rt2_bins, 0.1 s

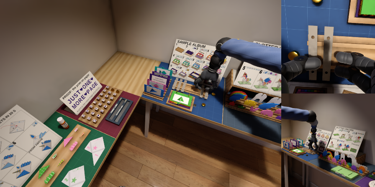R 888 -413 823, 0 0 -100, 33 94 0, 26, tips 0 -25 158, 15 24 160, -15 24 160. Base. Camera 136 0 1587, 66 6 -75, 9 -100 0

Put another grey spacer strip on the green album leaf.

0 128 128 123 128 128 128 211 128 128 128 128 128 128 128 128 128 128 128 128
